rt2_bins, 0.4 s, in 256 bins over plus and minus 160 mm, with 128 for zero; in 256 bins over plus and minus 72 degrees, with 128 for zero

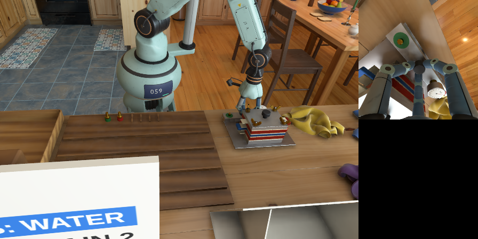R 378 280 51, 0 0 -100, -20 98 0, 20, tips 0 -17 146, 18 10 146, -14 9 146. Base. Camera 1040 -329 681, -70 32 -63, 38 92 5

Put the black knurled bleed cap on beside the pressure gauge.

0 128 128 128 128 128 124 215 128 118 132 141 135 134 116 136 133 128 128 128
